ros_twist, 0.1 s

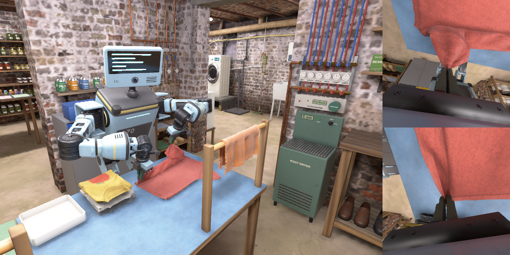R 425 -181 865, -26 0 -97, 96 15 -26, 5. L 354 104 962, -46 1 -89, -2 -100 0, 3. Base. Camera 1307 -733 1478, -65 69 -32, 73 69 1

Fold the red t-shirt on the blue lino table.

right_twist: {linear: {x: -0.032, y: -0.004, z: 0.012}, angular: {x: 0.03, y: -0.12, z: 0.01}}
right_gripper: {position: 0.006}
left_twist: {linear: {x: -0.127, y: -0.028, z: -0.022}, angular: {x: 0.01, y: 0.03, z: 0.04}}
left_gripper: {position: 0.000}
cmd_vel: {linear: {x: 0.000, y: 0.000}, angular: {z: 0.00}}
